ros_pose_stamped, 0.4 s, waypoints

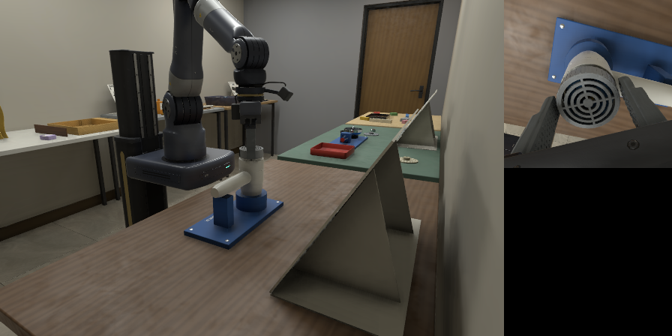R 412 -153 1010, 1 1 -100, 50 -87 0, 66. Base. Camera 783 -797 1183, -48 83 -28, 87 50 0
pose: {position: {x: 0.4117, y: -0.1531, z: 1.0099}, orientation: {x: -0.966, y: -0.257, z: -0.004, w: 0.003}}
gripper: {position: 0.0661}
base: {forward: 0.0000, left: 0.0000, turn_left: 0.000}

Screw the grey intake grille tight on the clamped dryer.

pose: {position: {x: 0.4120, y: -0.1530, z: 1.0098}, orientation: {x: -0.966, y: -0.258, z: -0.004, w: 0.003}}
gripper: {position: 0.0501}
